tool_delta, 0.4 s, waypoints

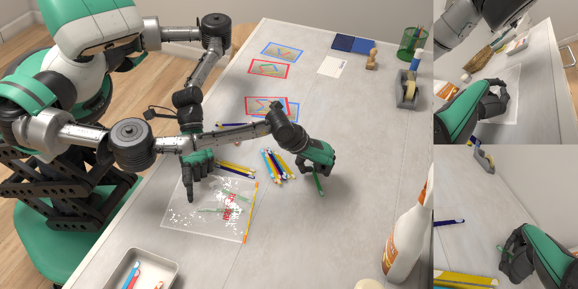R 268 812 782, 8 100 1, 98 -8 15, 0, tips 18 35 106, 19 55 108, 6 44 67, -10 41 60, -21 41 54. L -50 828 750, 4 97 -24, -20 24 95, 0, tips 32 -78 94, 29 -110 121, 6 -40 64, -10 -38 58, -22 -38 55. Camera 821, 1 68 74, 100 -2 0

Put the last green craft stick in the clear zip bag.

R481491476494503534500t500504499i501496498m500500500r500500500l500500500 L500500501499500500500i500502501m500500501r500499500l500500501
